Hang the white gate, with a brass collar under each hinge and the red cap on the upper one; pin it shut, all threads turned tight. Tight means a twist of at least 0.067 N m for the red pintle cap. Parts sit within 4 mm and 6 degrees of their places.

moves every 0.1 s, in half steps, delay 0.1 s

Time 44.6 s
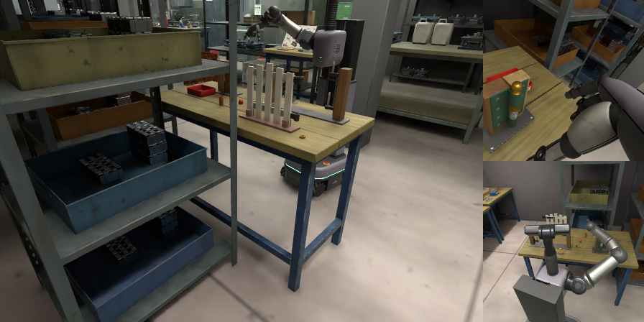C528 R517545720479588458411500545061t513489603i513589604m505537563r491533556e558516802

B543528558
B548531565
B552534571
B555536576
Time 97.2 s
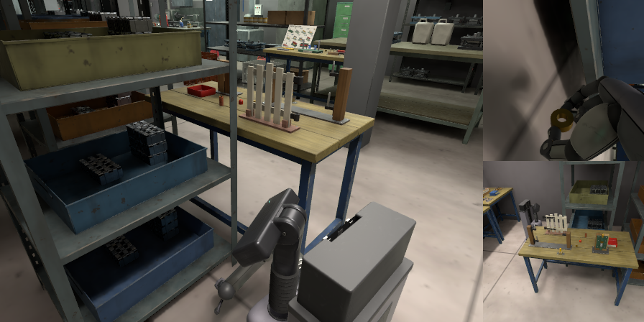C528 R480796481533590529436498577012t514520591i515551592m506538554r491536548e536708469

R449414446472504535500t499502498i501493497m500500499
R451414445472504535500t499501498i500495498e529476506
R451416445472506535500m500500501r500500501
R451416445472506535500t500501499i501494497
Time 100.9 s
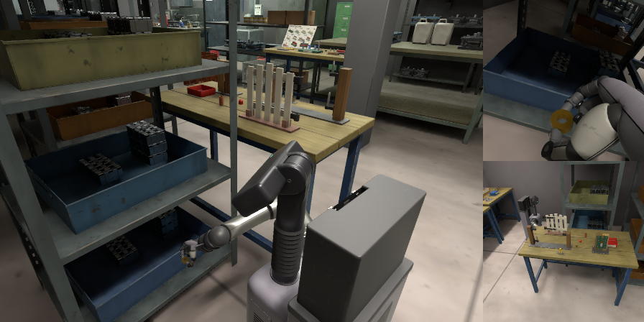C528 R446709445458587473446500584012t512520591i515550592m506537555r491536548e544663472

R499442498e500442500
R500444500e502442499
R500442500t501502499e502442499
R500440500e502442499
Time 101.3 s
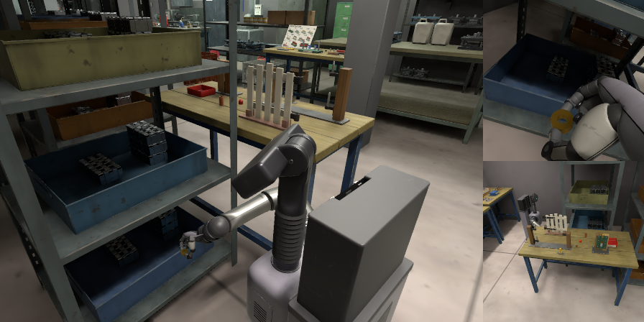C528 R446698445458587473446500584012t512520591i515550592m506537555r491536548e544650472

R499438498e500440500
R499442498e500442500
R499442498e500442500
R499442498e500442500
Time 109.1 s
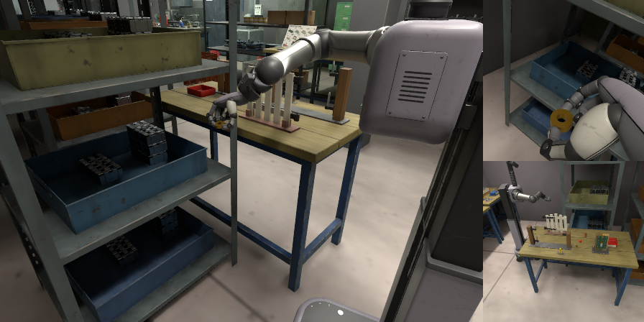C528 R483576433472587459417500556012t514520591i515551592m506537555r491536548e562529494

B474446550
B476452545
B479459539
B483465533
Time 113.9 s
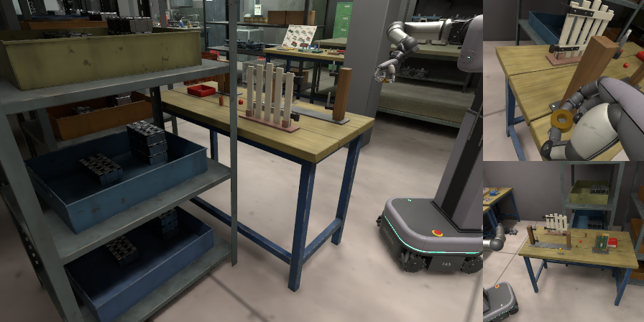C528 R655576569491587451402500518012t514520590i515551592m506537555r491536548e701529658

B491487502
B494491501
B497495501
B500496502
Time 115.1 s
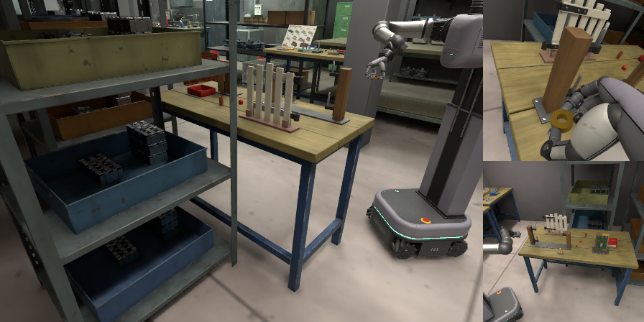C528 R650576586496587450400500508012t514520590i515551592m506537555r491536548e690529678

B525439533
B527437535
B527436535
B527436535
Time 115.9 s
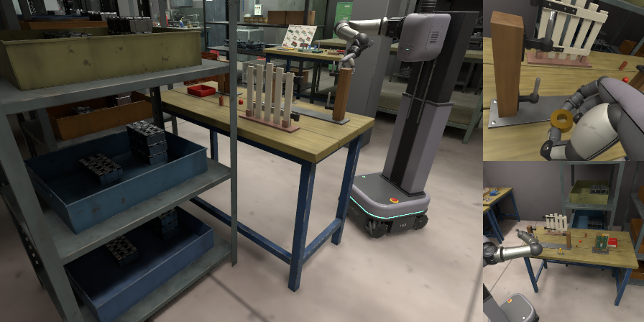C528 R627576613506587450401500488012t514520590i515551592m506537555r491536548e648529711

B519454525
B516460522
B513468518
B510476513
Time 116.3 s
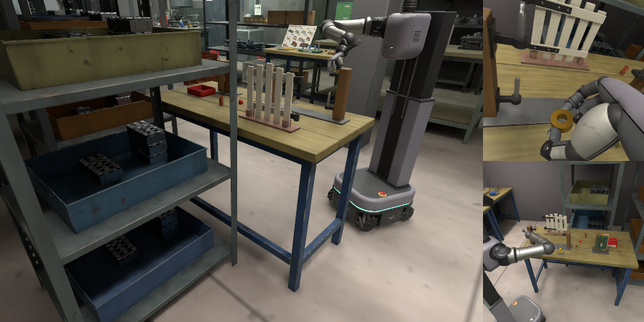C528 R617576621510587451402500481012t514520590i515551592m506537555r491536548e630529721

B506484508
B503492504
B502495504
B505490511
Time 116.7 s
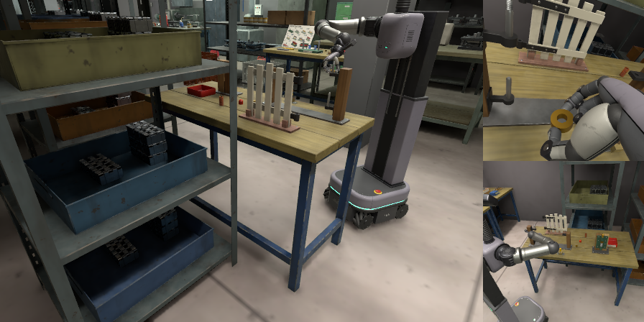C528 R614576624511587451402500479012t514520590i515551592m506537555r491536548e623529724

B509481520
B514472529
B519464537
B523457544
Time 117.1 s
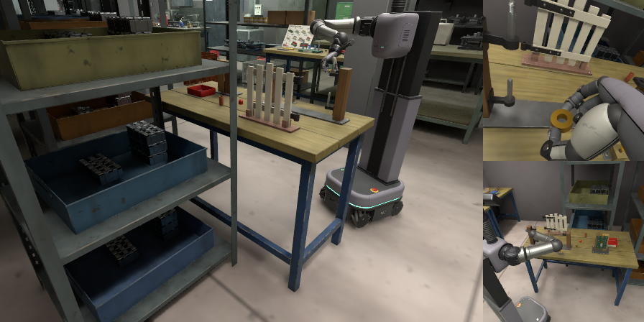C528 R611576623514587452404500472012t514520590i515551592m506537555r491536548e615529725

B526452551
B529447556
B531444560
B532441562
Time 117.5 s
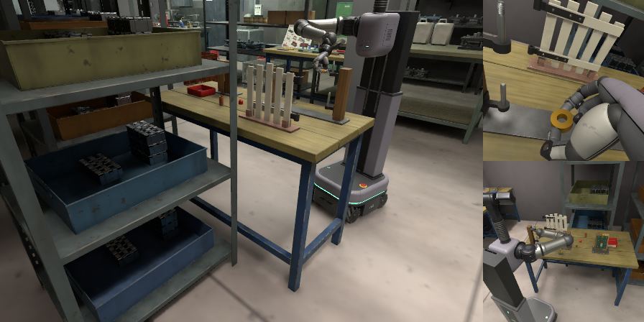C528 R601576622521587455410500457012t514520590i515551592m506537555r491536548e591529723

B533440564
B534440564
B533441563
B531444560
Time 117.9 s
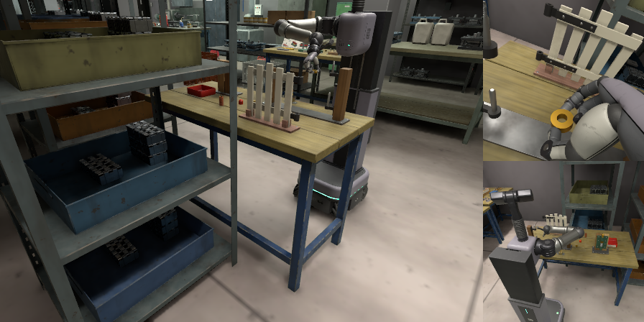C528 R590576619530587460419500441012t514520590i515551592m506537555r491536548e561529716

B529448556
B526452551
B522458544
B518465537
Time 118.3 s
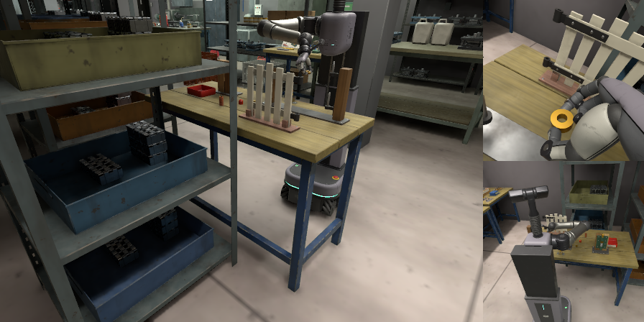C528 R581576614536587465430500428012t514520590i515551592m506537555r491536548e536529704

B514473529
B510480521
B506489511
hold
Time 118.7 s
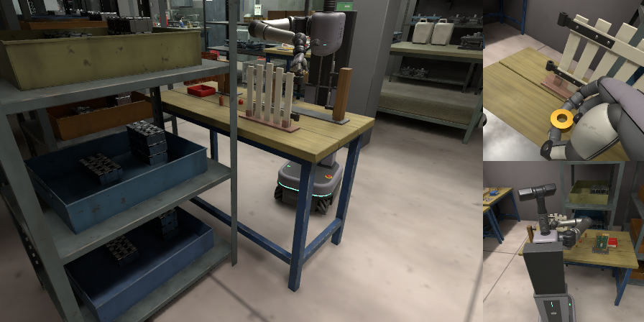C528 R577576611539587468436500423012t514520590i515551592m506537555r491536548e523529696

hold
hold
hold
hold
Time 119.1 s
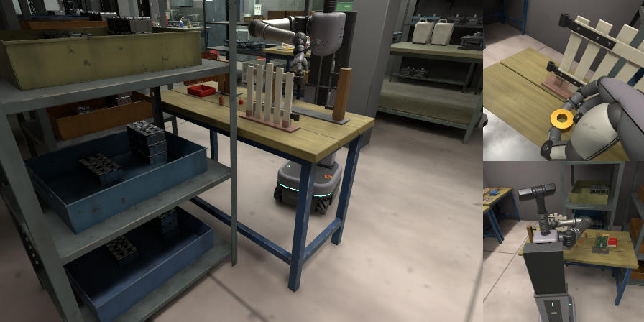C528 R578576611538587468436500423012t514520590i515551592m506537555r491536548e522529696

hold
hold
hold
R521510492492510492500
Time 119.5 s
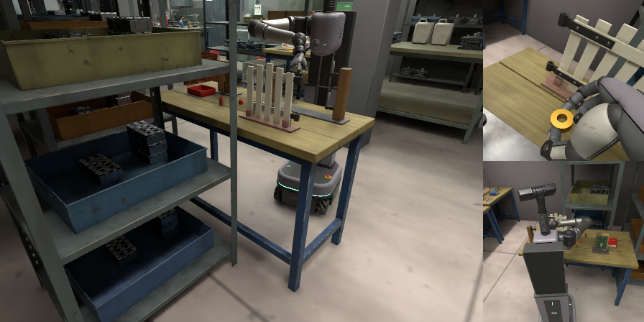C528 R578576611538587468436500423012t514520590i515551592m506537555r491536548e522529696

R541524482484520486500
R557536474478528479500
R565540467478530479500
R571544457478528479500e552576440
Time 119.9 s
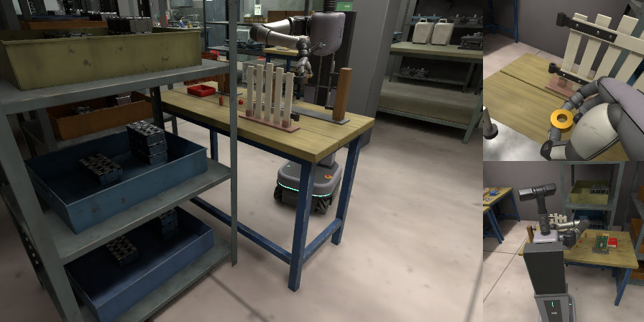C528 R584580607541580456428499431012t514520590i515551592m506537555r491536548e524534692

R574546446479524483500e563576435
R573546436484518488500e571568434
R566540432492510492500t499502499i501494498
R546528450t499503498i501493497m500501499
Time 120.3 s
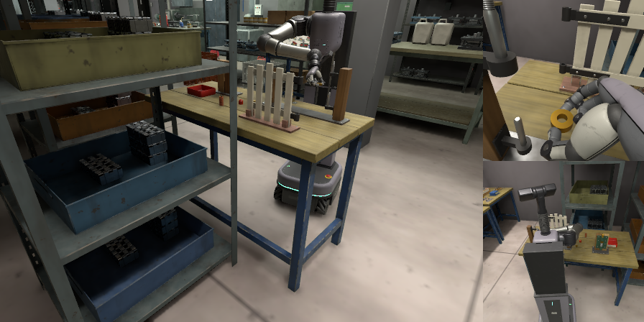C528 R596587598542571443419500441012t514520590i515551592m506537555r491536548e534546681

Rt499504499r500500499
Rt500505498i502492496m500501498
R500498500498500501500t499502499i501494497
Ri501495498
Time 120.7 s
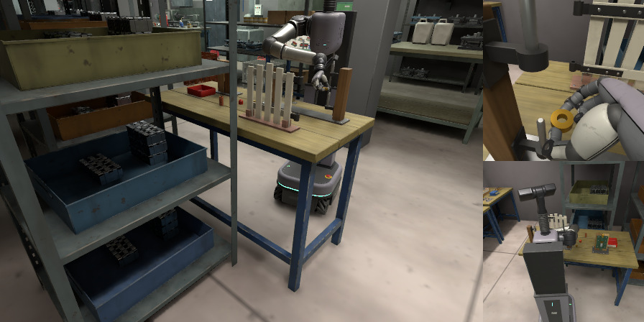C528 R600590593542570442419500442011t513521591i515551592m506538554r491536547e540549675

Rm500499501r500500501
Rt500501499
R505500496502500499500
R511502488
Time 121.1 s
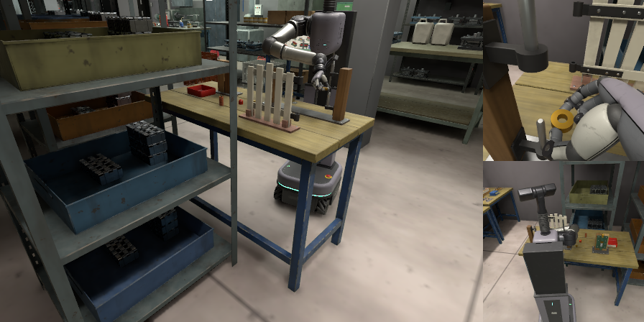C528 R600590592542569441419500442011t512520591i515551592m506537554r491536548e540549675

R519502480503500497500
R523504477503500497500
R519504478503500497500
R516504483
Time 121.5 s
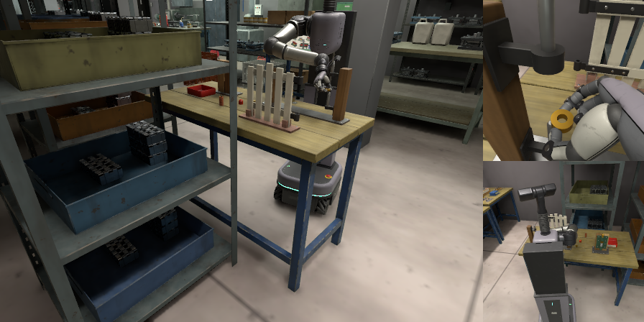C528 R602591589543570443419502442012t512520591i515551592m506537554r491536548e543549673

R509506489
R507508494
R504512499
R502512501
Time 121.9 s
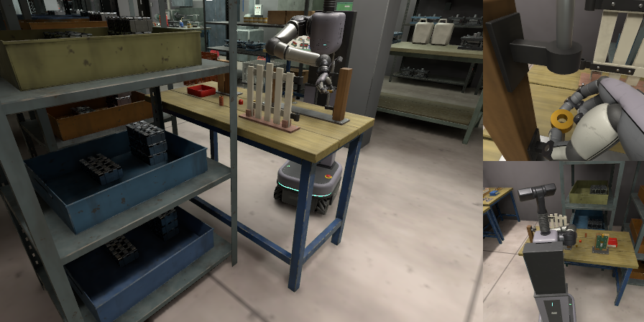C528 R604592587543570443419503442012t512520591i515551592m506537554r491536548e545550671

R501514502
R500516500
R502524499t502502499m500500501
R502534501
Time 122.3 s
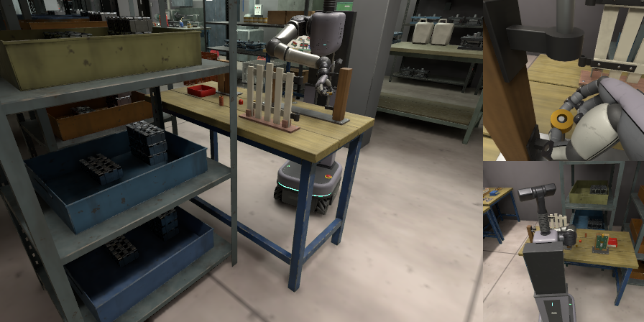C528 R604595587543570443419503442012t512520591i515551592m506537554r491536548e546551671

R502542501
R501546502e510526506
R501544502e510528507
R501542502
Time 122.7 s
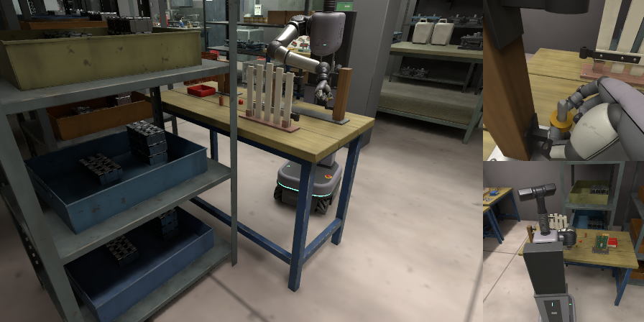C528 R604602587543570443419503442012t514520591i515551592m506537555r491536548e547554672

R501534502
R500526500
R502516499
hold
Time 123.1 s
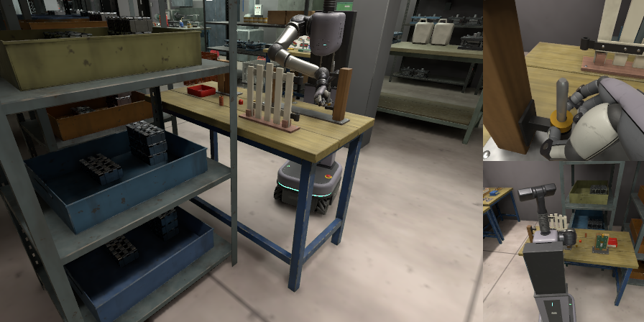C528 R604607587543570443419503442011t514520591i515551592m506537555r491536548e549557673

Rt499503499m500500499
Rt499503498i501494497
Rt499504498i501493497m500501498r500500499
Rt499505498
R502500499500500500500i501492496
hold
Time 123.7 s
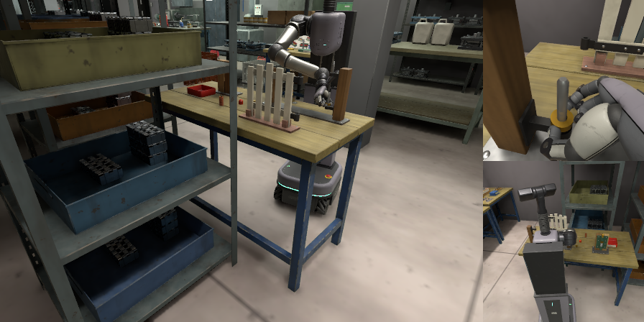C528 R604607587543570443419503442011t515521591i515551592m506538553r491536547e549558673

hold
Rt499504497
R502500499
hold
hold
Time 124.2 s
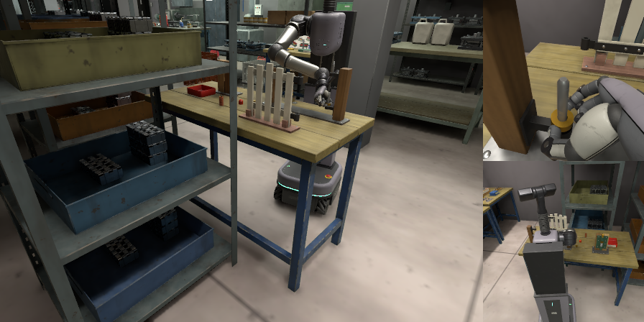C528 R604607587544570443419503441011t514522591i515552592m506538553r491536547e549558673

hold
hold
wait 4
Rt499502498i501495498
Rt500501500i500499500
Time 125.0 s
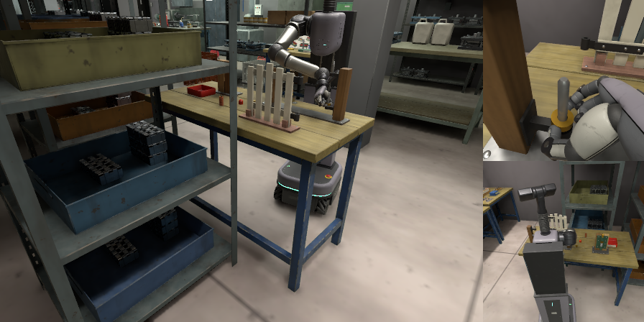C528 R604607587543570443419503442011t514522591i515552592m506538553r491536547e549557673

Rt500498500i500501500
Rt500497500i500502500
Rt500496500i500503500
Rt499493500i499509499m500499502r500499502
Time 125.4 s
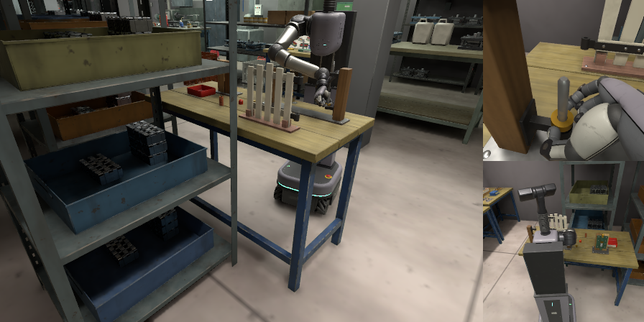C528 R604608587543570443419503442014t514519591i515554592m506538553r491536547e549558673

Rm500499505r500499504
Rt499499499i499506499r500499504
Rt500502499m500500505r500499505
Rm500500505r500499504
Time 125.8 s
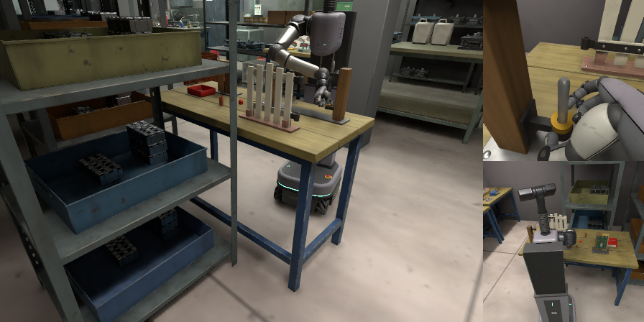C528 R604608587543570443419503442023t513514591i514562591m506537557r491535551e549558673

R498496507t500502500r500499504
R489488520
R474476534502500499500m500500502
R460460551
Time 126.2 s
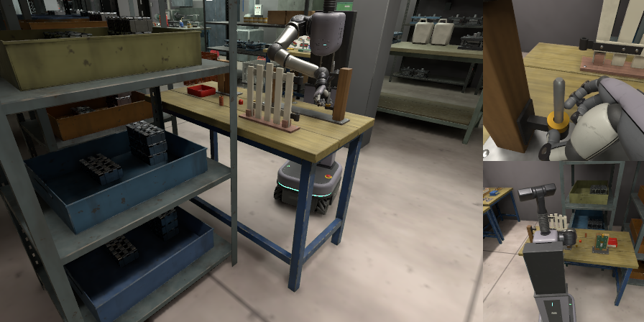C528 R603606589543570443419503442020t513517591i514562591m506537562r491534555e548557673

R445444555502500501500
R428428547503502503500e429452549
R413416531503502503500e430442553
R404410519505502505500e434434554
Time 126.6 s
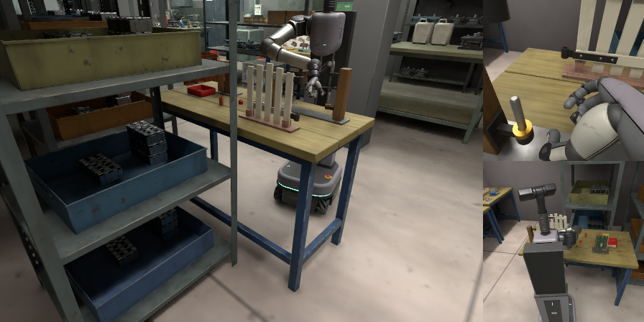C528 R593597597543571444418503442020t513517591i514562591m506537563r491534555e537551680

R400410514505502505500e439430557
R396412515505502505500e445432563
R394420524505502505500e450436572
R391428533505502505500e453440584
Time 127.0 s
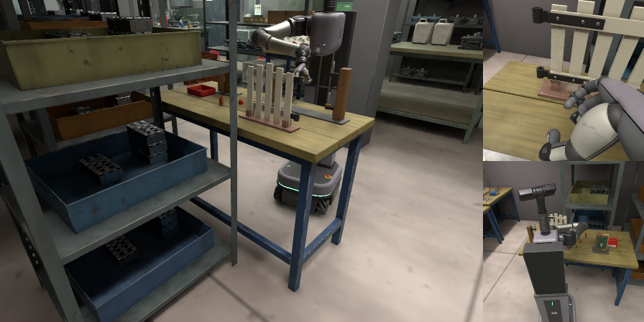C528 R575582600540574445418503443020t513517591i514562591m506537563r491534555e527540689

R390440546507502504500e458452595
R389452556507502504500
R390466566506502507500
R390476575506502507500
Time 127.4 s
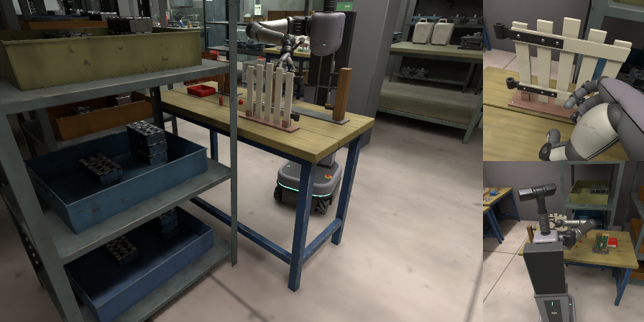C528 R556572608538577448417503444020t513517591i514562591m506537563r491534555e519531705

R392486580505502505500
R395492584507502504500
R398498587505502505500
R398500587506502507500
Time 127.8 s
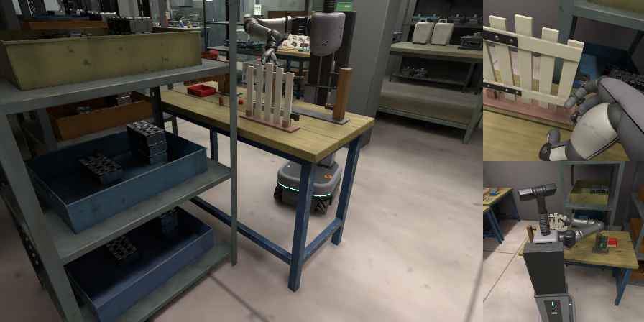C528 R537570622535580450416502445020t513517591i514562591m506537563r491534555e517527725

R401508590506502507500
R407520591508502506500
R418538594507502504500
R436560591508502506500
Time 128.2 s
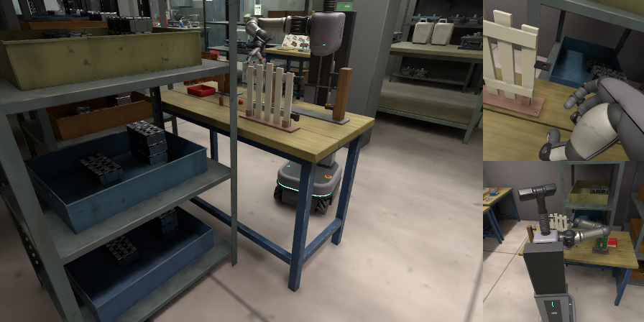C528 R520572638531582453416501446020t513517591i514562591m506537563r491534555e520527744

R456582587508504506500
R479600579508504506500
R499612569508502506500
R517618560508502506500
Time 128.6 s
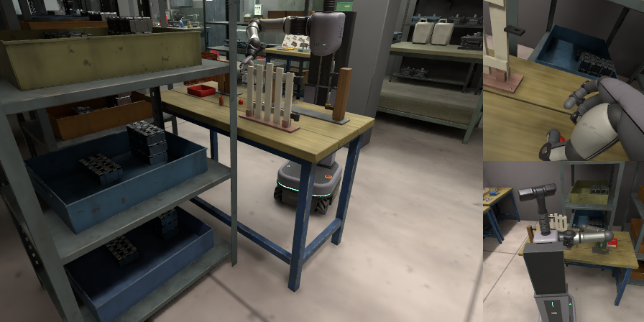C528 R512587652528585456415501448020t513517591i514562591m506537563r491534555e525529756

R525622553
R531624550505502505500
R528606542
R520566526503500503500
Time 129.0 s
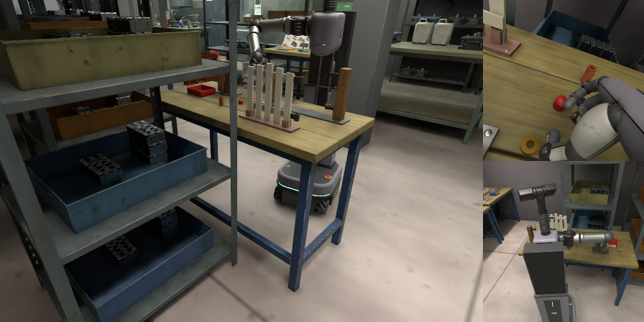C528 R516608662525588458414500449020t513517591i514562591m506537563r491534555e526530757

hold
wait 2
R502498499
R503500497
R507510490
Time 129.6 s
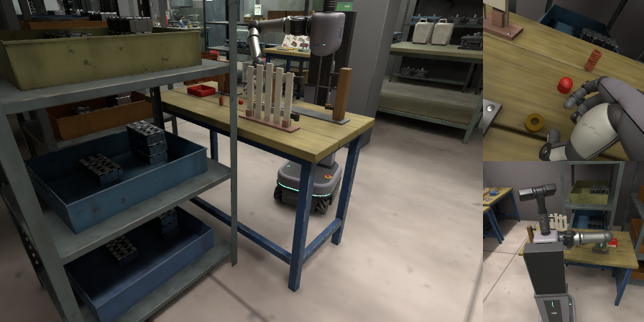C528 R518614664524588459414500449020t513517591i514562591m506537563r491534555e525531755

R511524480
R515532473
R517536470e485520454
R514534477
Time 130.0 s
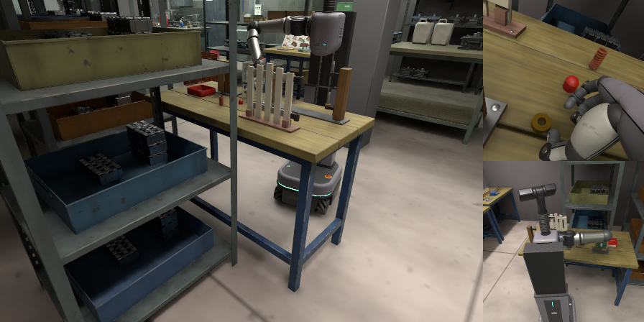C528 R519617662524588459414500449020t513517591i514562591m506537563r491534555e523532750

R511530487
R506522492
R503516497
hold
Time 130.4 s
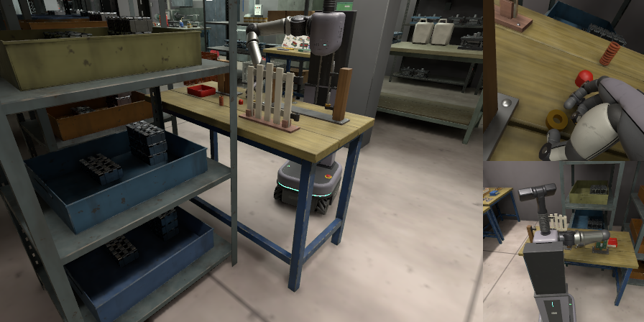C528 R521622659524588459414500449020t513517591i514562591m506537563r491534555e521535745

hold
R502502499
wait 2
Rt500504500i500495500
R501502498
